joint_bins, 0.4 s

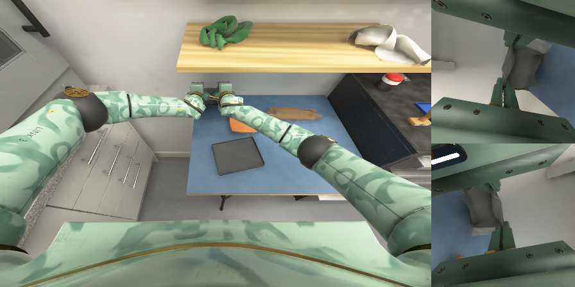R joints 56 10 -66 68 2 -50 -5, 692 -17 945, 91 20 -37, 38 0 93, 3. L joints 81 15 -110 72 17 -61 35, 693 66 943, 92 -7 -37, -38 0 -93, 4. Torso joints 360. Base. Head 0 58. Camera 127 0 1382, 53 0 -85, 0 -100 0

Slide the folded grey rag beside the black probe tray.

116 132 128 137 121 126 133 0 118 132 129 137 122 120 135 0 128 128 128 128 128 128
